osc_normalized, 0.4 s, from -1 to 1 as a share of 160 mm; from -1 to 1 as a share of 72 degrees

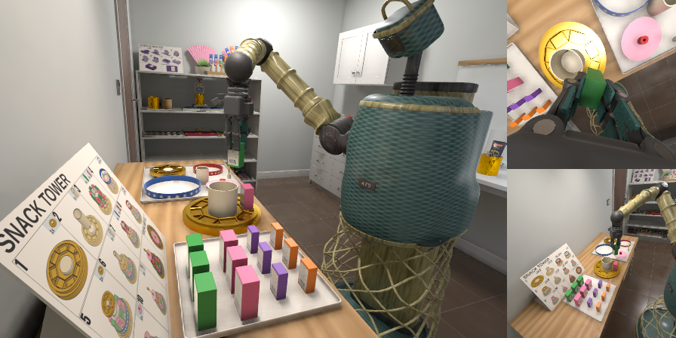R 529 -278 226, 1 1 -100, -90 -44 -1, 31. Camera 1007 441 400, -58 -76 -29, -80 60 5

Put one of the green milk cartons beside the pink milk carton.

[-0.023, -0.022, -0.409, -0.004, 0.000, 0.010, 0.48]
